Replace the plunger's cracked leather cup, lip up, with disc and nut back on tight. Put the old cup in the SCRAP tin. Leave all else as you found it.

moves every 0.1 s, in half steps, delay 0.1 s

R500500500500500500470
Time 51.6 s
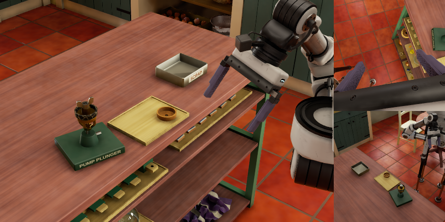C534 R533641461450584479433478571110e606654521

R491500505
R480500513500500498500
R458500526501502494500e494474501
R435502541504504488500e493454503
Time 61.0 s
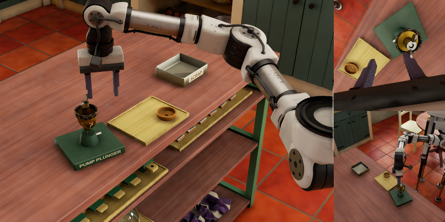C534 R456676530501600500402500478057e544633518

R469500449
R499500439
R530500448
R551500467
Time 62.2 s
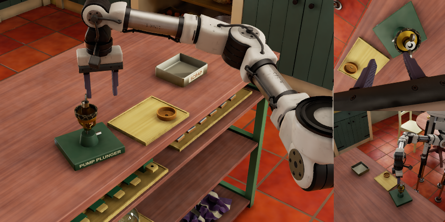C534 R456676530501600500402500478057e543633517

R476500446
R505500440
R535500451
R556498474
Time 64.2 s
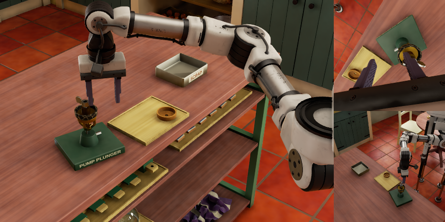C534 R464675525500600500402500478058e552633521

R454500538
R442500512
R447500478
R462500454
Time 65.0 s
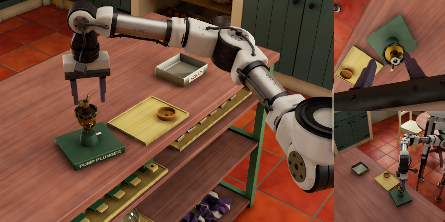C534 R455675519500600501402500478058e544633518

R510500501
R487502508
R470504514
R463510517
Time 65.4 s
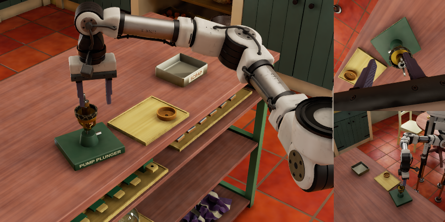C534 R455675519500600500402500478058e543633517

R469514516
R478516511
R489512505
hold
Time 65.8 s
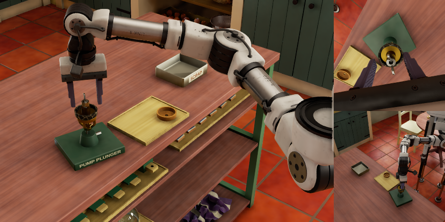C534 R450678522500600500402500478058e538635516

hold
hold
R500500502500500500460
R500500502500500500460
R500500500500500500460
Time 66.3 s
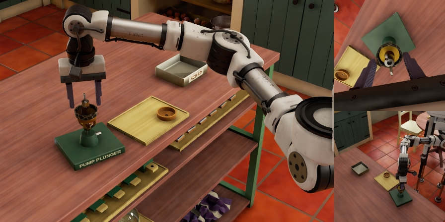C534 R450679523500600500402500478058e538635516

hold
R500500500500500500460
R500500500500500500470
hold
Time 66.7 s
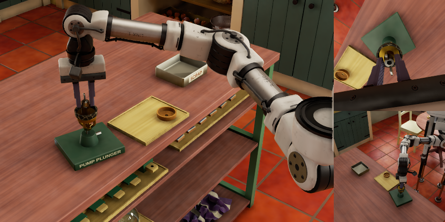C534 R450679522500600500402500478018e538635516

hold
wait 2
R500496500
R500492500
R500490500
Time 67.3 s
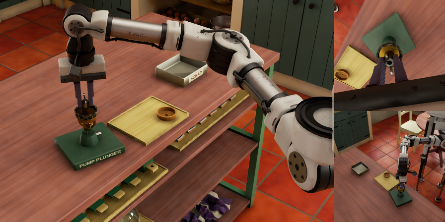C534 R450678522500600500402500478018e538634516

R500490500
hold
hold
hold
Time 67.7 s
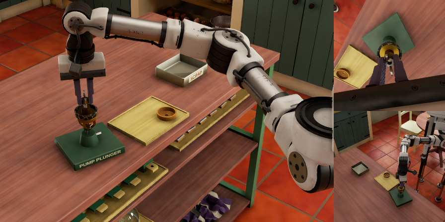C534 R450677522500600500402500478018e538634515

R501488492500504500500
R503474480500512500500
R504468448500526500500
R504476416500540500500
R505494394498554500500
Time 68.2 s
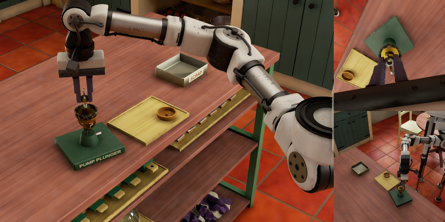C534 R450672513500600501400500495018e539630515

R508516392498562500500
R507550408498568500500
R504580428498570500500
R501602452498570500500
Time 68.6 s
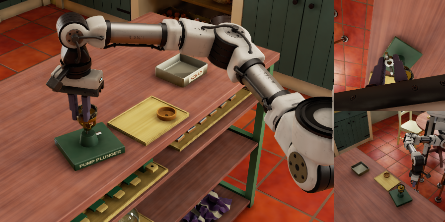C534 R451680494500600500408500539018e538632515

R501610468498568500500
R501610482500560500500
R501604492500550500500e499554508
R501582496500534502500e499544506
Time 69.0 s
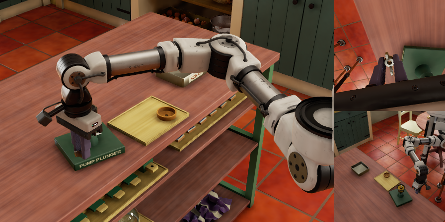C534 R451702489501600500432500573018e537641516

R500554500500520502500
R500524500500508500500
hold
R498500500
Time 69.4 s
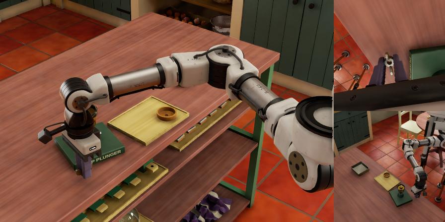C534 R451709489500600500439500579018e537645516

hold
hold
R500512500
R498524500
